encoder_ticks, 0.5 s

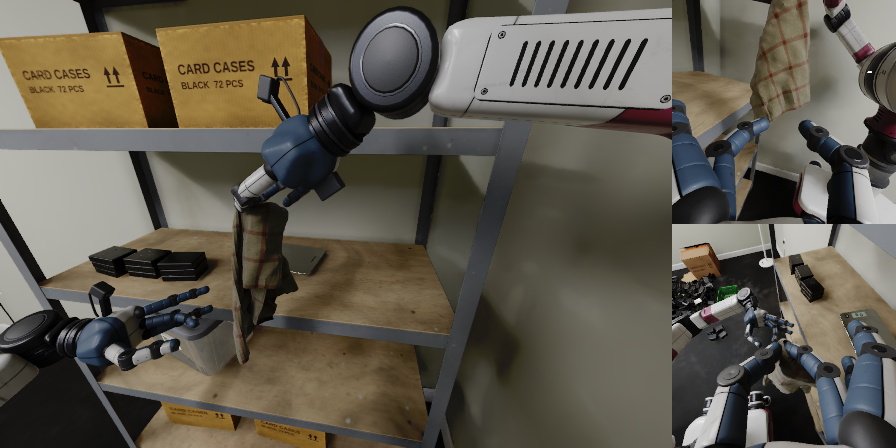R joints 133 9 91 91 -53 -42 88, 435 234 1274, 5 80 -59, 100 -7 -1, 0, tips 0 -9 145, 23 78 145, 0 6 148, -23 78 145. L joints 154 129 43 110 150 79 -160, 372 368 1045, 31 -95 3, -94 -31 14, 34, tips 0 26 145, 23 -103 129, 0 -25 147, -23 -103 129. Torso joints 184. Camera 180 28 1363, 88 28 -38, 30 -95 0
3563,2147,3088,3081,1447,1570,3046,0,0,-9,145,23,78,145,0,6,148,-23,78,145,3801,3518,2536,3304,3756,2951,229,34,0,26,145,23,-103,129,0,-25,147,-23,-103,129,184

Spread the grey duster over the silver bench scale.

3722,2135,2984,3131,1399,1636,3293,0,0,21,126,23,78,145,0,-40,112,-23,78,145,3767,3612,2477,3441,3658,2674,263,34,0,27,145,23,-103,129,0,-25,146,-23,-103,129,183
